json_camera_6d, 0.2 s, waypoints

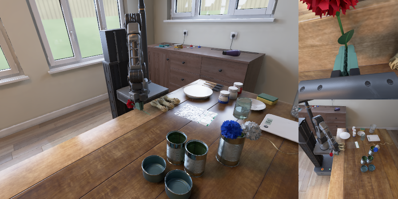R -55 46 957, 8 92 39, 76 -31 57, 3. Camera 1284, -5 -88 -47
{"arm": {"position": [-0.055, 0.046, 0.957], "rotation": [-0.643, -0.251, 0.724, 0.761, -0.310, 0.569], "gripper": 0.003}}

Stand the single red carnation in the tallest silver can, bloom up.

{"arm": {"position": [-0.053, 0.022, 0.942], "rotation": [-0.711, -0.189, 0.677, 0.700, -0.281, 0.656], "gripper": 0.006}}
